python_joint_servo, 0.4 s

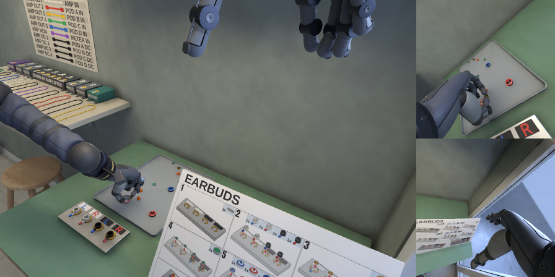R joints 120 34 -75 104 87 -103 69, 480 -100 582, 0 0 -100, 100 0 0, 96, tips 15 -12 123, 21 106 124, 4 106 125, -13 107 122, -28 104 102. L joints -1 63 -40 122 5 -73 93, 387 347 50, 1 0 -100, -83 -55 0, 0, tips 17 -34 106, 19 -56 108, 7 -43 69, -10 -41 61, -21 -40 55. Torso joints 781. Base. Camera 350 -301 618, 34 80 -49, 93 -37 6
right.servo_j([2.095, 0.585, -1.303, 1.813, 1.520, -1.790, 1.209])
right.gripper.move(0.096)
right.move_thumb(0.015, -0.012, 0.123)
right.move_index(0.021, 0.106, 0.124)
right.move_middle(0.004, 0.106, 0.125)
right.move_ring(-0.013, 0.107, 0.122)
right.move_little(-0.028, 0.104, 0.102)
left.servo_j([-0.016, 1.099, -0.703, 2.126, 0.088, -1.269, 1.626])
left.gripper.move(0.000)
left.move_thumb(0.017, -0.034, 0.106)
left.move_index(0.019, -0.056, 0.108)
left.move_middle(0.007, -0.043, 0.069)
left.move_ring(-0.010, -0.041, 0.061)
left.move_little(-0.021, -0.040, 0.055)
torso.move(0.781)
base.move(0.000, 0.000, 0.000)

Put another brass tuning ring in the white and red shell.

right.servo_j([2.097, 0.585, -1.302, 1.812, 1.521, -1.791, 1.209])
left.servo_j([-0.182, 1.002, -0.680, 2.276, -0.012, -1.690, 2.020])
left.move_thumb(0.017, -0.037, 0.105)
left.move_index(0.019, -0.054, 0.107)
